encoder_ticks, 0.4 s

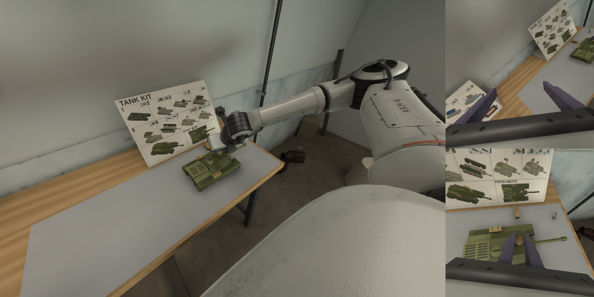R joints 107 60 -124 118 -129 61 86, 532 -312 81, 56 -12 -82, -23 -97 -1, 23. L joints 62 75 -21 128 -94 85 10, 465 295 352, 71 -23 -66, -50 -83 -25, 128. Torso joints 378. Base. Camera 137 -48 512, 61 -43 -67, -58 -81 0
3265,2732,639,3394,580,2741,3021,23,2759,2907,1805,3500,973,3019,2161,128,378,0,0,2048

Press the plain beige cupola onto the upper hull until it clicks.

3259,2734,637,3392,576,2736,3021,14,2761,2904,1803,3499,972,3022,2162,128,378,0,0,2048
